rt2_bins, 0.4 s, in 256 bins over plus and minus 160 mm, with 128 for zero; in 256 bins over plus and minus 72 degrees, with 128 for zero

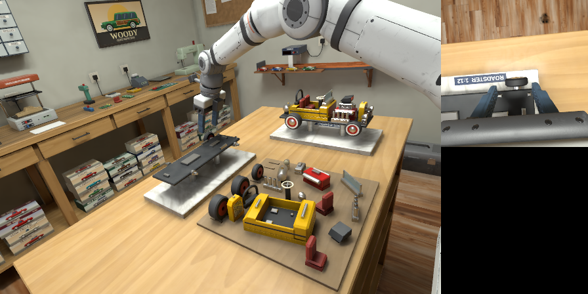R 818 -198 133, 30 0 -95, 0 -100 0, 58. Camera 213 403 451, 62 -66 -43, -77 -62 -15

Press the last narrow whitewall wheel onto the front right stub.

0 49 148 139 128 142 128 107
